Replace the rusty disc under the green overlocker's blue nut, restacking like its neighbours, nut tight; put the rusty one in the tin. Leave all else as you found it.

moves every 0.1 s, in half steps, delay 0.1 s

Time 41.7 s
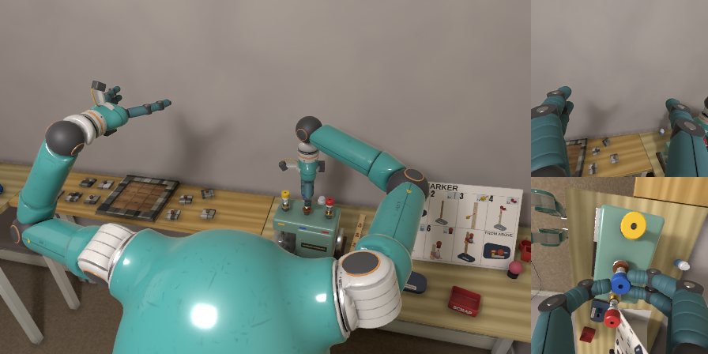C536 R526691486500600500508500600019t500480630i512517631m488517631e578645433 L420605481540506591592502460126t500575645i512426647m488426647e356664429

R500500500500492500500t500510494i500492495m500492495
R502500498500454500500t500509495i500493496
R502500498500412500500t500509496i500491496m500491496
R502500500500392500500
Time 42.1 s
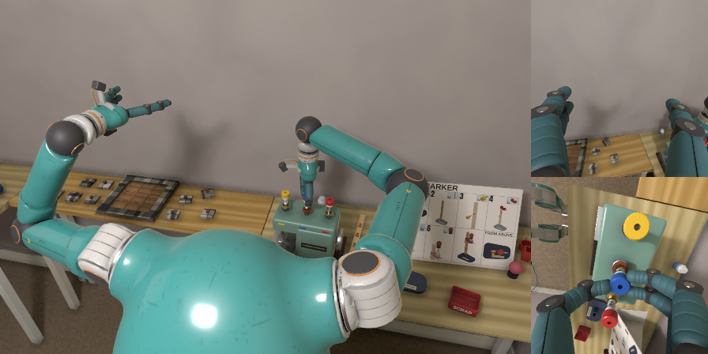C536 R526691486500600500486500599017t500482628i512517630m488516631e578645433 L420605481540506591592502460126t500575645i512426647m488426647e356664429

R500500500498386500500
R500500498498386500500e500490500
R500500498498388500500
R502500498498388500500
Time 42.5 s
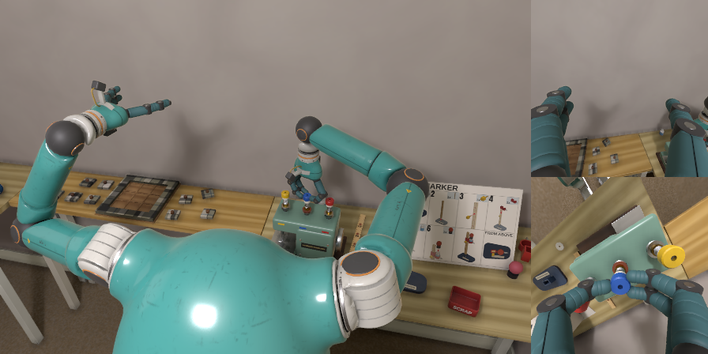C536 R526691486500600500417499556017t500482629i512517631m488516631e578644433 L420604481540506591592502460126t500575645i512426647m488426647e356664429

R502500498498388500500
R500498498498388500500
R500498498500388500500
R500496498500388500500
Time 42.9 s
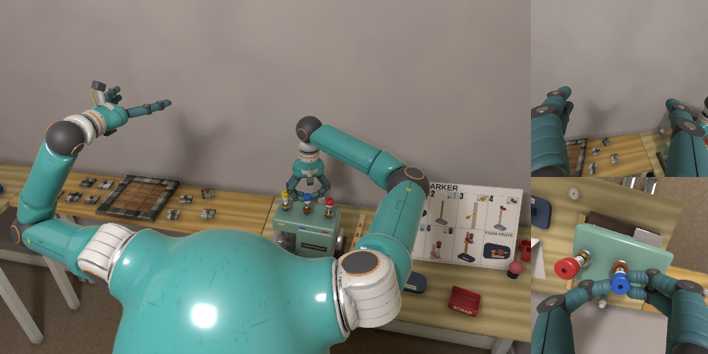C536 R526691487499600500403499477017t500482629i512516631m488516631e578644433 L420605481540506591592502460126t500575645i512426647m488426647e356664429

R502496498500388500500e500490502
R502496498500386500500
R502494500500394500500
R502494500500434498500
